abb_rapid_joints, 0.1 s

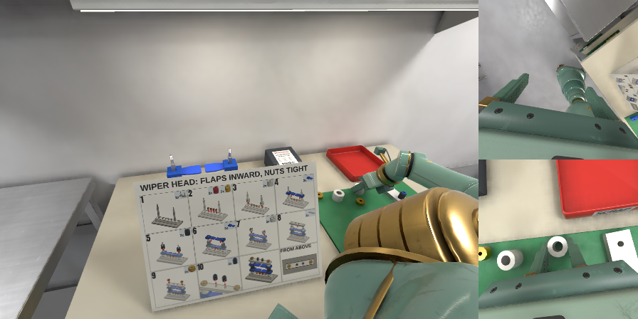R joints 124 126 -127 67 -101 52 -42, 153 -794 29, 43 -26 -86, -52 -85 0, 33. L joints 145 52 -118 98 163 -123 84, 424 304 402, 0 0 -100, 0 -100 0, 110. Torso joints 396. Base. Head -49 35. Camera 105 -66 569, 54 -61 -58, -75 -66 0
T_ROB_R: MoveAbsJ [124.4,125.8,-126.9,67.0,-100.9,52.4,-41.8], vmax, fine, tool0;
T_ROB_R: g_MoveTo 33.4;
T_ROB_L: MoveAbsJ [144.6,51.8,-118.4,98.3,163.0,-122.7,83.8], vmax, fine, tool0;
T_ROB_L: g_MoveTo 110.0;
Set_torso [395.9];
Set_base [0.0,0.0,0.0];
Set_head [-48.7,35.5];

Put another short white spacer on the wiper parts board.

T_ROB_R: MoveAbsJ [124.5,125.8,-127.1,66.9,-100.9,52.2,-41.8], vmax, fine, tool0;
T_ROB_R: g_MoveTo 56.4;
Set_base [0.1,0.0,0.0];
Set_head [-48.6,35.5];
